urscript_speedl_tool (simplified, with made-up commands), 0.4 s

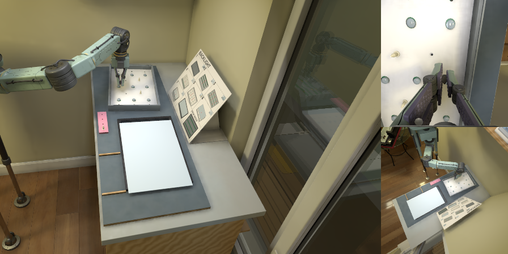R -254 832 1340, -1 100 0, -98 -1 -21, 7. Base. Camera 913, 8 63 77, 99 -13 0

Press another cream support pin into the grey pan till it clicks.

speedl(in_tool([-0.197, -0.060, 0.008, -0.01, 0.00, 0.05]), a=5)
rq_move(255)
set_base([0.000, 0.000, 0.000])
